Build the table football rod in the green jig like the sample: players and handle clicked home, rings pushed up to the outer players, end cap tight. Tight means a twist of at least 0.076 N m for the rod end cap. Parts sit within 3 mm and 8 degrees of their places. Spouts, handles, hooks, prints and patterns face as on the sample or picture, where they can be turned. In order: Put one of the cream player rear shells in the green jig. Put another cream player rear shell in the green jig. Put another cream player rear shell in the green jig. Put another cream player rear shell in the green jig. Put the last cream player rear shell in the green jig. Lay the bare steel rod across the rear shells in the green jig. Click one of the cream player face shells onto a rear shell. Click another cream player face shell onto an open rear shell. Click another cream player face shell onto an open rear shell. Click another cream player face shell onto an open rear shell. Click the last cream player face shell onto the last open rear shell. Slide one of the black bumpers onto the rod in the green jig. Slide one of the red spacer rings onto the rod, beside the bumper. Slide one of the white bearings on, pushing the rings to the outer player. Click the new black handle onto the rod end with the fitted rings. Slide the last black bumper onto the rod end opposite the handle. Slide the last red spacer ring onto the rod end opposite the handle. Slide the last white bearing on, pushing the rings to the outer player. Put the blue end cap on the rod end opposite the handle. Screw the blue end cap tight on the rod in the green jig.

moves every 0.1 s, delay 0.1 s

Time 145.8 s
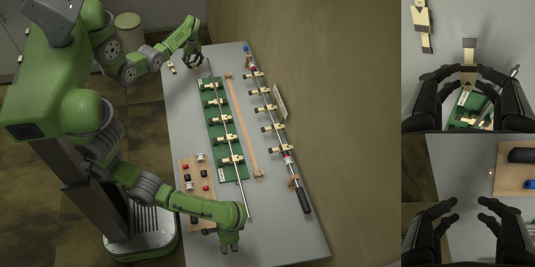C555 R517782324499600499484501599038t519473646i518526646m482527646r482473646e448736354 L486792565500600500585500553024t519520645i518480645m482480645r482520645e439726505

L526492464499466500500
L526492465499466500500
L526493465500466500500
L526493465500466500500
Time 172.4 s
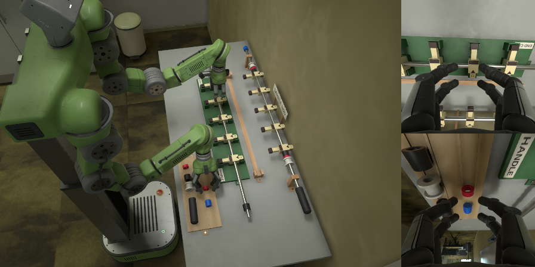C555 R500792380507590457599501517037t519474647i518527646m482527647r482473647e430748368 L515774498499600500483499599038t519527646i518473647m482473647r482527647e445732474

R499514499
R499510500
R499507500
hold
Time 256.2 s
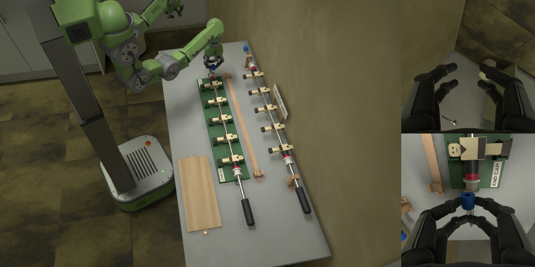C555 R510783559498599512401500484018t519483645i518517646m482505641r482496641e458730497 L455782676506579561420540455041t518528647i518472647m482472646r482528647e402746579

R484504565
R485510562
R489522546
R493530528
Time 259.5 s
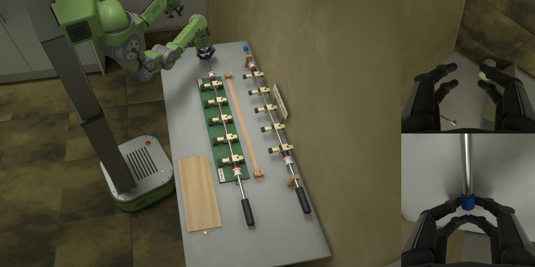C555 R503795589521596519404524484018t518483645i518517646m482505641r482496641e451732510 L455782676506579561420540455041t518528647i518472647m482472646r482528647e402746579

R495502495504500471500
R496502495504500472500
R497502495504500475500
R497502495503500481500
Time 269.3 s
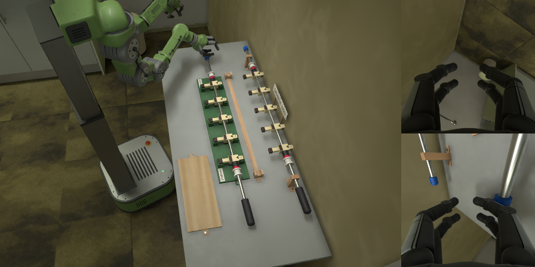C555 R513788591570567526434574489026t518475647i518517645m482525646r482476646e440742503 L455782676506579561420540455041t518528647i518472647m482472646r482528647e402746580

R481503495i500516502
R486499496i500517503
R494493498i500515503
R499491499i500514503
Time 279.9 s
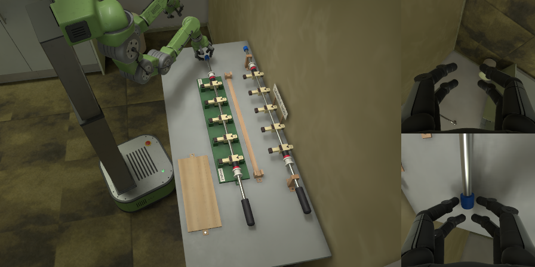C555 R502795588530593519407533484034t518475646i518524647m482516644r482484644e447735507 L455782676506579561420540455041t518528647i518472647m482472646r482528647e402745579

R497491498 L499493498
R493478497m500503501r500497501 L499482498
R492465498 L500473498
R494457498 L500470499
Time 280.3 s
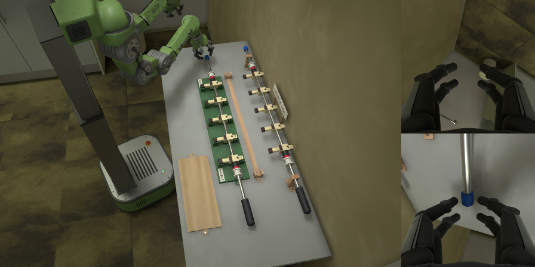C555 R501791588530593519407533485036t518474646i518526647m482525647r482475647e447735507 L455779676506579561420540456041t518528647i518472647m482472646r482528647e402745579

R498456499 L500477499
R500460499 L500489499
R500470499 L500497499
R500485499
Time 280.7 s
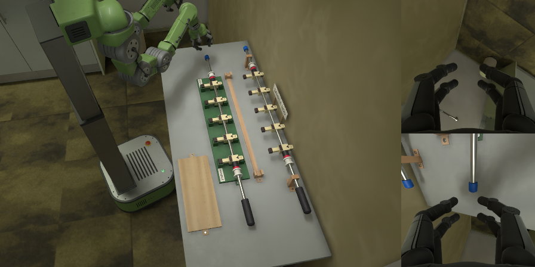C555 R500773588530593520407533485036t518474646i518526647m482526647r482474647e447731508 L455770676506579561420541456041t518528647i518472647m482472646r482528647e403743581

hold
hold
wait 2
L500498497
hold
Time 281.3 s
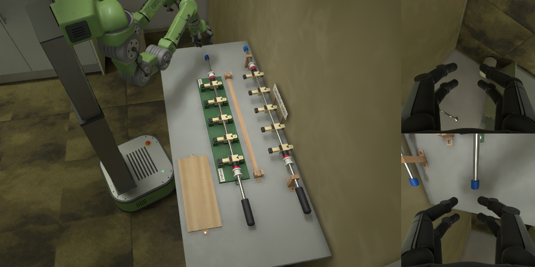C555 R500770588530593519407533485036t518474646i518526647m482526647r482474647e447729508 L455770676506579561420540455041t518528647i518472647m482472646r482528647e403743581

hold
hold
hold
hold
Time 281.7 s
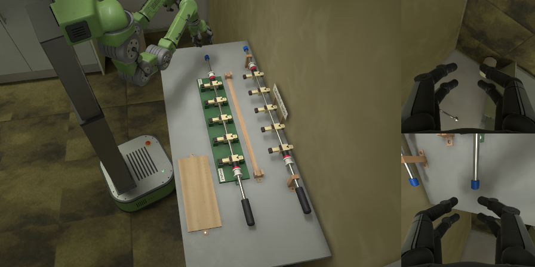C555 R500770588530593519407533485036t518474646i518526647m482526647r482474647e447729508 L455770676506579561420540455041t518528647i518472647m482472646r482528647e403743581

hold
hold
hold
hold
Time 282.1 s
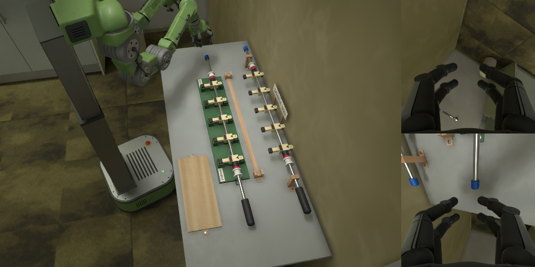C555 R500770588530593519407533484036t518474646i518526647m482526647r482474647e447729508 L455770676506579561420540455041t518528647i518472647m482472646r482528647e403743581

done
